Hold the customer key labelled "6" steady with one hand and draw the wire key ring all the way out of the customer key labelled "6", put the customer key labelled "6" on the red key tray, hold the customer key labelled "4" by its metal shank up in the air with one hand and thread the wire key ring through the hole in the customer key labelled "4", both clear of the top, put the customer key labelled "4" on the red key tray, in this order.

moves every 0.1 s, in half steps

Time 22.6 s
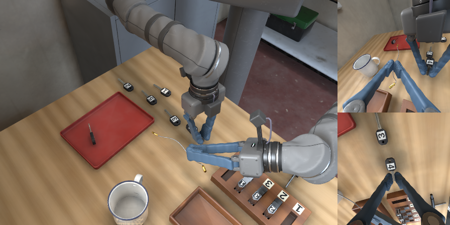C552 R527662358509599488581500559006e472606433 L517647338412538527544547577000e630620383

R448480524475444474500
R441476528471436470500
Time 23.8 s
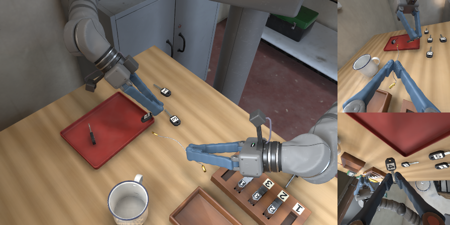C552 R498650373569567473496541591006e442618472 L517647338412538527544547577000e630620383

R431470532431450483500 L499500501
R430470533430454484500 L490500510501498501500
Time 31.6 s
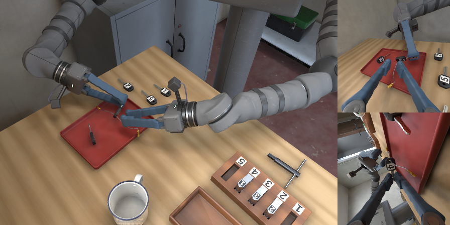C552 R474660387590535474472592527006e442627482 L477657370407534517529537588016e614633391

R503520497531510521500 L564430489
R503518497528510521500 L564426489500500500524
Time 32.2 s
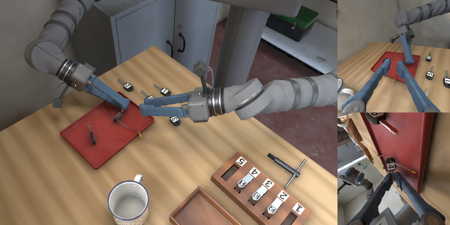C552 R475664386584549476464583543006e441624482 L490642368407534516529537588025e629626385

hold
hold
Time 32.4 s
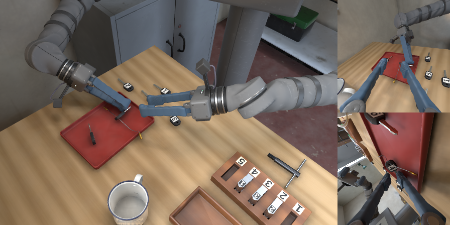C552 R475664386583550476463582543017e441624482 L490641368407534517529537588040e629625385

R500500500
hold
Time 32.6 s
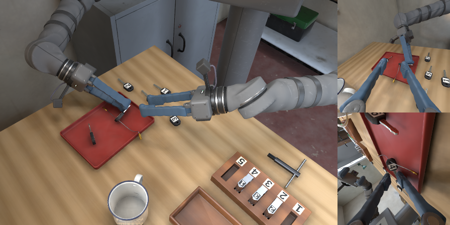C552 R475664386583550476463582543017e441624482 L490641368407534517529537588040e629625385

hold
R486492505
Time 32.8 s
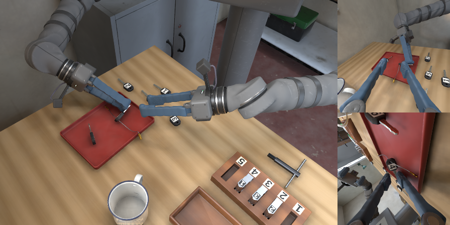C552 R475664386583550476463582543017e441624482 L490641368407534517529537588040e629625385

R471478508
R459456512
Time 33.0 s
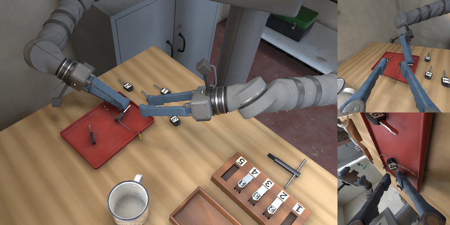C552 R473663386583550476463582543017e440623482 L490641368407534517529537588040e629625385

R454436513
R453418514
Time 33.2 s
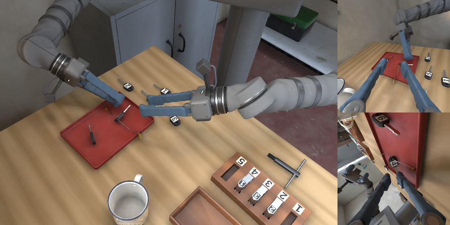C552 R470659387583550476463582543017e439621483 L490641368407534517529537588040e629625385

R453406514
R454406513
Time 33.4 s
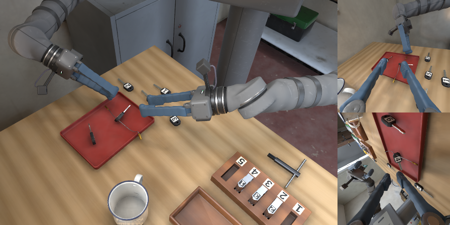C552 R466652389583550476463582543017e438617483 L490641368407534517529537588040e629625385

R459414512501500499523
R467428509
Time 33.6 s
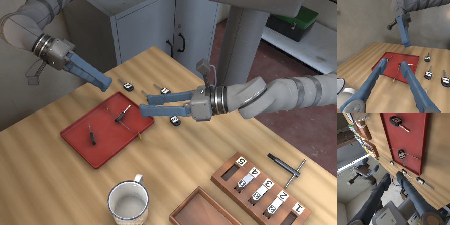C552 R463644389583550476463582543017e437614484 L490641368407534517529537588040e629625385

R474444508
R484464504
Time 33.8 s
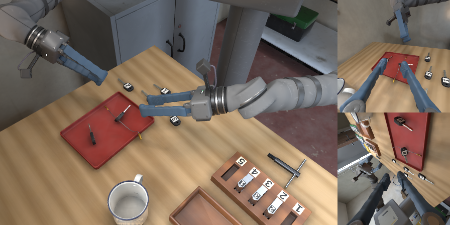C552 R461640390583550476463582544021e437611483 L490641368407534517529537588040e629625385

R491482503
hold
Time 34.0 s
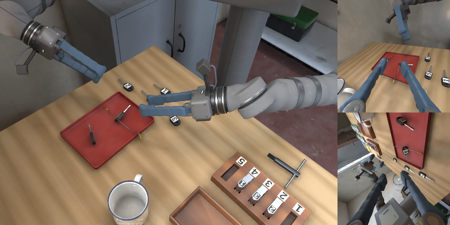C552 R459637390583550476463582544040e436610483 L490641368407534517529537588040e629625385

hold
hold
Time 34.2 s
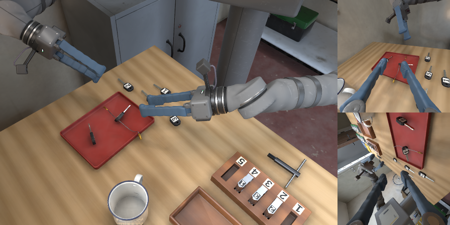C552 R459637391583550476463582544040e436610483 L490641368407534517529537588040e629625385

hold
hold
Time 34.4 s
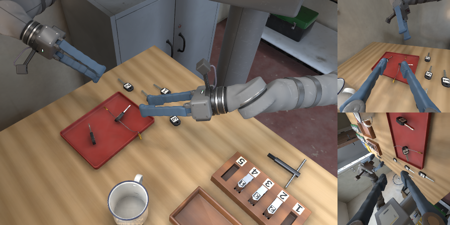C552 R459637391583550476463582544040e436610483 L490641368407534517529537588040e629625385

hold
hold
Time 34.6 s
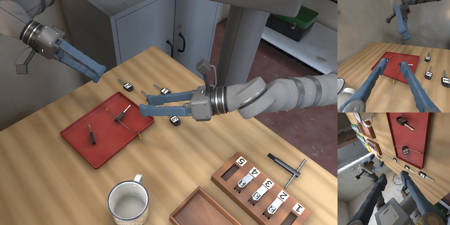C552 R459637391583550476463582544040e436610483 L490641368407534517529537588040e629625385

hold
hold
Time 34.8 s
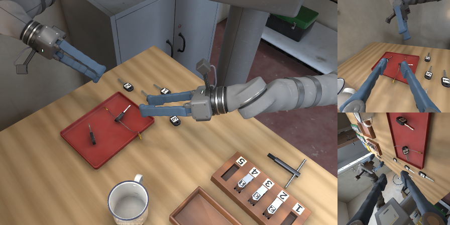C552 R459637391583550476463582544040e436610483 L490641368407534517529537588040e629625385

hold
hold
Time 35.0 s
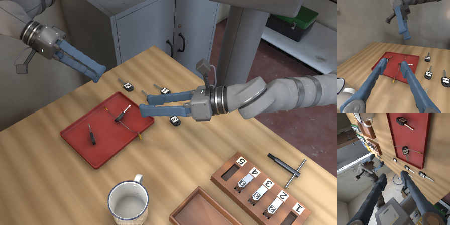C552 R459637391583550476463582544040e436610483 L490641368407534517529537588040e629625385

done
